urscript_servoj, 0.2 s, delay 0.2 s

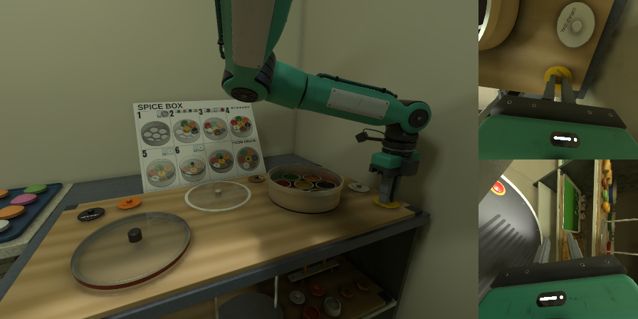R joints -4 6 -93 41 -139 -27 67, 52 96 519, 22 81 -55, 29 48 83, 34. L joints 60 23 -92 89 62 -77 111, 540 56 852, 1 0 -100, 66 -75 0, 13. Torso joints 785. Base. Camera -72 239 1127, 89 32 -31, 34 -94 -2
servoj([-0.0740, 0.0971, -1.6197, 0.7100, -2.4306, -0.4751, 1.1737]) # right
rq_move(175) # right
servoj([1.0517, 0.3932, -1.6077, 1.5462, 1.0773, -1.3373, 1.9398]) # left
rq_move(225) # left
set_torso([0.785])
set_base([0.000, 0.000, 0.0000])

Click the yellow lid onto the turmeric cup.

servoj([1.0613, 0.3993, -1.5990, 1.5649, 1.0848, -1.3549, 1.9450]) # left
rq_move(255) # left
